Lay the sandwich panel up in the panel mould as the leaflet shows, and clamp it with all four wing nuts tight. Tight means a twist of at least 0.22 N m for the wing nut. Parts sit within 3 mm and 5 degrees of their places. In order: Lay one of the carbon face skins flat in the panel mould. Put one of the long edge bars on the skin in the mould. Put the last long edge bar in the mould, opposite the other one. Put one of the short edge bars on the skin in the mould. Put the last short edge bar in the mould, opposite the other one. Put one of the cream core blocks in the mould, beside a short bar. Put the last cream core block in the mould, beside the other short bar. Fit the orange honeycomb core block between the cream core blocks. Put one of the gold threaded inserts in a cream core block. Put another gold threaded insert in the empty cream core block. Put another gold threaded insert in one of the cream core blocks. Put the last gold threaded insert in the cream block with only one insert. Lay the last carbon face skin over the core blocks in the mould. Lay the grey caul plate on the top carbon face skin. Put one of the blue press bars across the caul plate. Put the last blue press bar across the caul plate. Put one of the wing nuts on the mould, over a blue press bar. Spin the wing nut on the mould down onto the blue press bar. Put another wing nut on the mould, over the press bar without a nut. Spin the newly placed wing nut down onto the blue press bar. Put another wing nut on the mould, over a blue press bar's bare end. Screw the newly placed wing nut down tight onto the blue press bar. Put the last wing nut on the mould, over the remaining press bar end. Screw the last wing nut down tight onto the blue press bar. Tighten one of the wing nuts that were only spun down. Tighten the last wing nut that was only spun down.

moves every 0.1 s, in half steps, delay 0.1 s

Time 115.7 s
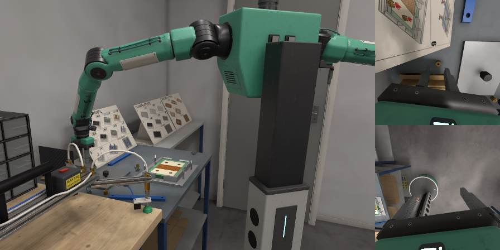C514 R676533603500600500600500493110e733500533 L374632555500600501589500455033e416512504

L502498501
hold
L503498499
hold
hold
L503524495
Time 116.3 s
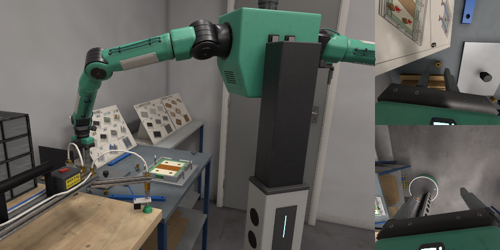C514 R676533603500600500600500493110e733500533 L374632555500600501589500455033e416512504

L505550491498500499500
L506554494
L501538498499500502500
L501520498
hold
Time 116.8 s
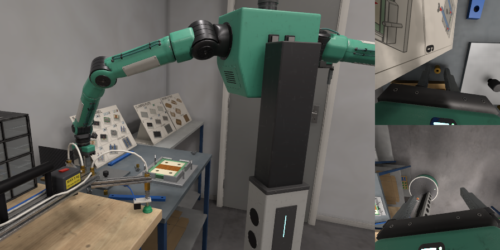C514 R676533604500600500600500493110e733500533 L374643555500600499589499455033e419520508

hold
L501496498500500500467
L501498498
hold
hold
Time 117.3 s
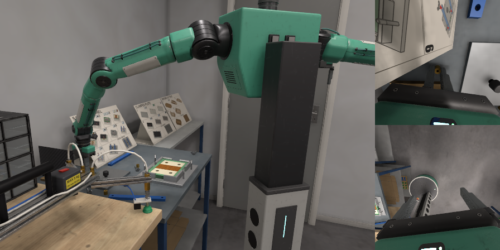C514 R676533604500600500600500493110e733500533 L374643554500600499589500455014e419520509

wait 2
L501474498
L501450498
L502430496
L513426498501500498500
L532428495504498497500
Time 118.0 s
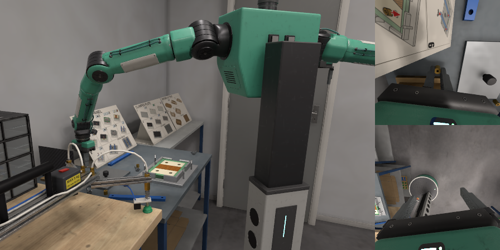C514 R676533604500600500600500493110e733500533 L374634554500600499589500455014e417513504

L558438493505498498500
L585460490506496497500
L603480490507494495500
L611494488507494495500
L614498487509496496500
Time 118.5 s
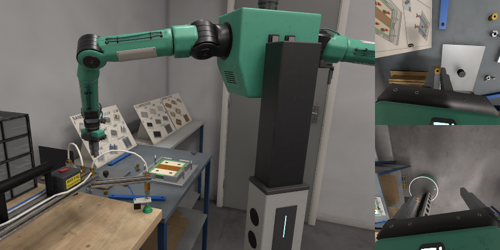C514 R676533603500600500600500493110e733500533 L394621553502600505591501458014e415499488

L615500485509496496500
L615498485509494496500
L614498487507494495500
L614498487507496495500
L614498487507496495500
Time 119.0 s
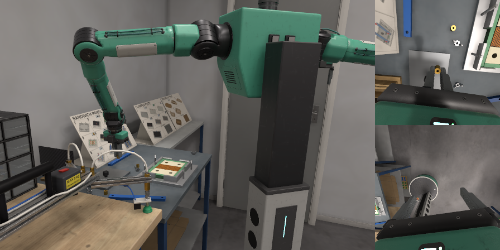C514 R676533603500600500600500493110e733500533 L421621550504599512592501461014e416497482

L614496487509494496500
L614498487509494496500
L612500486507494495500
L607514488507496495500e497526526
L597528489507496495500e499540538
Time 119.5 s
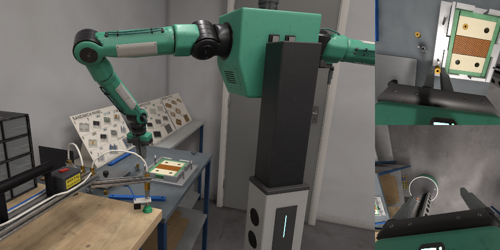C514 R676533604500600500600500493110e733500533 L450621546507598520594501466014e416499482

L567542494
L538548493503498499500
L514536496
L503518495
L499506497
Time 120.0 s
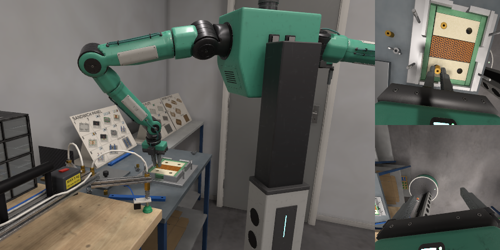C514 R676533604500600500600500493110e733499533 L466631545508597524595500468014e416509490

L499504497
hold
hold
hold
hold
hold
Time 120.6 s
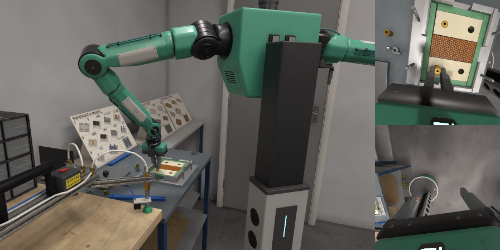C514 R676533604500600500600500493110e733499533 L465633545508597524595500468014e416510490

hold
hold
L500498496
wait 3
L500500500
hold
L497502501
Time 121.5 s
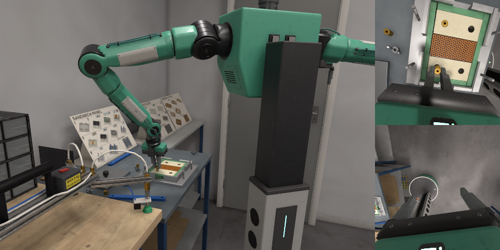C514 R676533604500600500600500493110e733499533 L465633545508597524595500468014e416509490

L498504499
L501506498
L501508498
L499510497499498502500
L501508498
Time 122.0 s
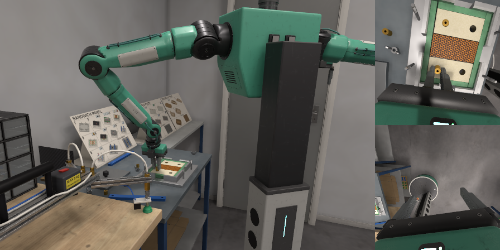C514 R676533604500600500600500493110e733499533 L465634545508597524595500468014e416510491

L500506500492500502500
L500506500483500507500
L500504500475500509500
L500502500475502509500
L500502500478502506500e501510539
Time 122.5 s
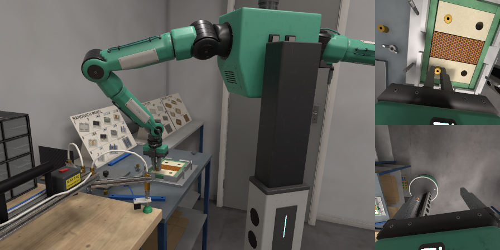C514 R676533604500600500600500493110e733499533 L465636545503599510595500468014e417513496

L501504498483500507500
L501502498488500505500
L501504498
hold
hold
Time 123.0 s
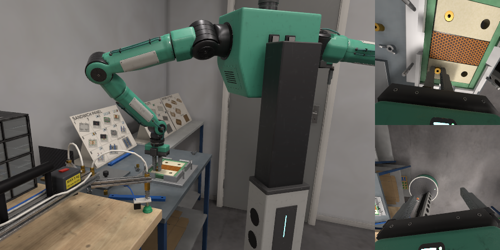C514 R676533604500600500600500493110e733500533 L465637545499600499595501468014e417516503

hold
hold
L499500497
L499498497500500500510
hold
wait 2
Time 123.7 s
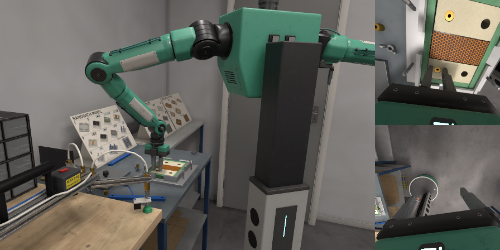C514 R676533604500600500600500493110e733500533 L465637545499600499595501468024e417516503

hold
hold
L498476499
L492454498
L465446497501500498500
L434452496
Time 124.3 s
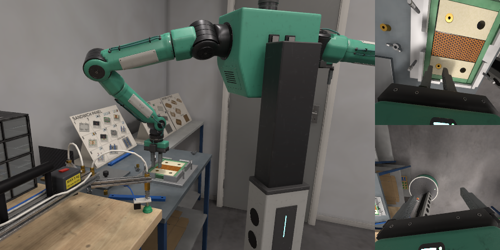C514 R676533604500600500600500493110e733500533 L464631545499600499595501468024e417513500

L413458496
L412466498501500498500
L426474498
L445480497
L471488498
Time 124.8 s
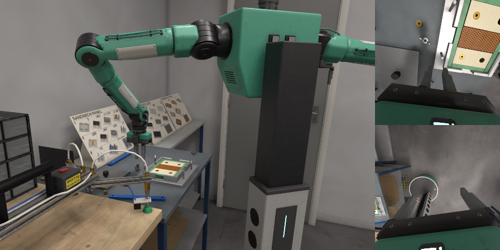C514 R676533603500600500600500493110e733500533 L444622545501600500595499468024e415501488

L489494499
hold
hold
B500500501
B501498508
B504495522
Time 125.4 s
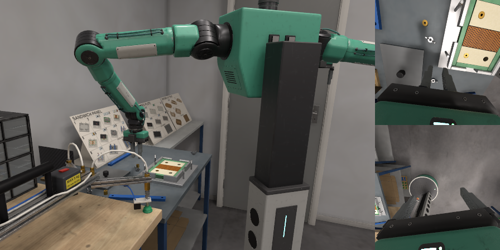C514 R676533604500600500600500493110e733500533 L441621545500600499595500468024e415499486

B507492538
B510489552
B512486563
B514485570
B514485572
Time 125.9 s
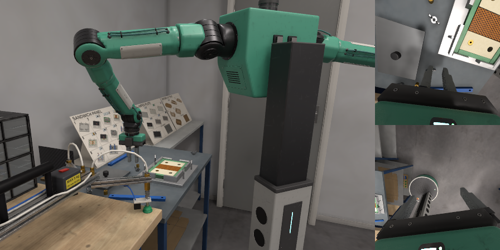C514 R662533622500600500600500508110e730500561 L439621529500600500598500482024e423499467

B513485571
B512486566
B511488556
B508491543
B505494529
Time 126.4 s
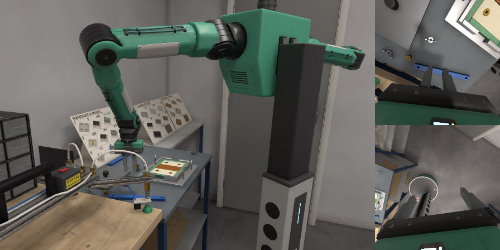C514 R634533649500600500594500533110e713500609 L442621502500600500600500508024e443499436

B502497513
hold
hold
hold
hold
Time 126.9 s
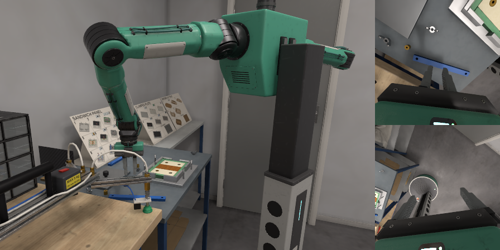C514 R629533652500600500593500537110e711500613 L443621497500600500599500512024e445499433

hold
L484502500
L465506501500502500504
L443518505500504500500
L425530507502506501506
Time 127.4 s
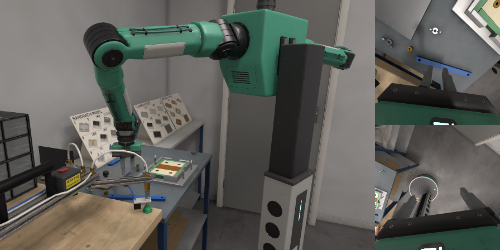C514 R629533652500600500593500536110e711500613 L439621498501600500599499511025e444499434

L416538508501506503500
L417536507501506503500
L433528506
L451520503500504500500
L475510500
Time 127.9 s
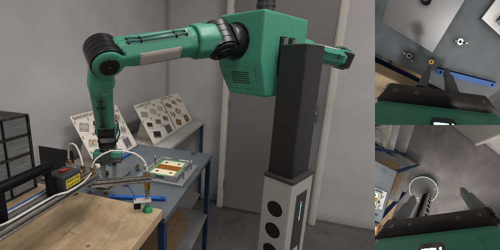C514 R629533652500600500593500537110e711500613 L419630501500600500600500506031e440505443

L493502501
hold
hold
L501514494501500503500
L500532491
